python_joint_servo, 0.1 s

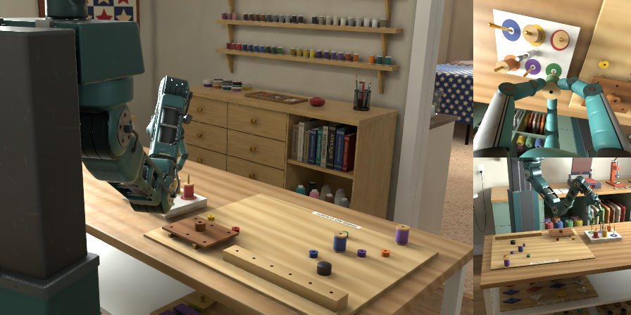R joints -13 46 102 25 -107 159, 570 167 970, 7 5 -100, -64 -76 -8, 25, tips 0 -21 152, 17 10 152, -18 11 152. Torso joints 566. Base. Camera -633 -582 1404, 88 39 -27, 42 -91 2
arm.servo_j([-0.234, 0.808, 1.777, 0.437, -1.871, 2.782])
arm.gripper.move(0.025)
arm.move_thumb(0.000, -0.021, 0.152)
arm.move_index(0.017, 0.010, 0.152)
arm.move_middle(-0.018, 0.011, 0.152)
torso.move(0.566)
base.move(0.000, 0.000, 0.000)

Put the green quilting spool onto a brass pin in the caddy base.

arm.servo_j([-0.234, 0.806, 1.776, 0.436, -1.869, 2.781])
arm.gripper.move(0.010)
arm.move_thumb(0.000, -0.011, 0.148)
arm.move_index(0.007, 0.003, 0.147)
arm.move_middle(-0.006, 0.001, 0.146)
